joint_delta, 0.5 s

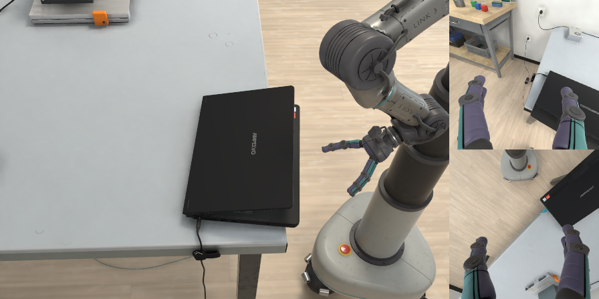R joints 124 -13 39 86 -36 -47 -31, 325 28 415, 0 0 -100, 0 100 0, 83, tips 0 -50 96, 8 49 97, -8 49 97. L joints 52 67 19 125 -12 112 98, 51 413 287, 39 78 -49, 89 -45 0, 83, tips 0 50 96, 8 -49 97, -8 -49 97. Torso joints 608. Camera -141 920 990, 42 -45 -79, -73 -69 0

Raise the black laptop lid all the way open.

R504501503498503494497500 L509506491509495503497500 T446
